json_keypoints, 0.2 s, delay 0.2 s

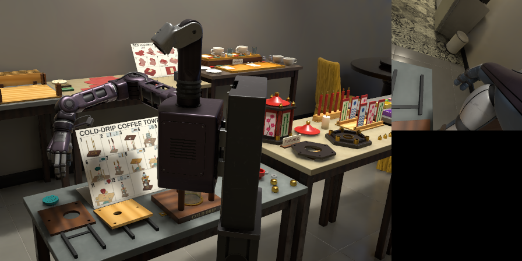R 458 -84 226, 0 0 -100, -17 99 0, 71, tips 12 -3 105, 20 81 105, 6 81 105, -8 33 55, -18 33 50. Base. Camera -132 1007 777, 15 -93 -33, -99 -17 3
{"arm": {"points": [458.4, -83.8, 346.0, 466.2, -128.7, 225.9, 450.7, -38.7, 226.0], "thumb": [12.2, -3.0, 104.8], "index": [20.4, 80.8, 105.5], "middle": [5.7, 81.1, 105.5], "ring": [-8.5, 33.5, 55.1], "little": [-18.2, 32.8, 50.2]}, "base": [0.0, 0.0, 0.000]}

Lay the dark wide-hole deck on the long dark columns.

{"arm": {"points": [452.9, -110.0, 235.6, 479.2, -147.2, 115.6, 426.1, -73.2, 115.6], "thumb": [12.3, -3.0, 104.7], "index": [20.4, 80.6, 105.4], "middle": [5.7, 81.3, 105.5], "ring": [-8.5, 33.4, 54.5], "little": [-18.0, 32.8, 50.3]}, "base": [0.1, 0.0, 0.000]}
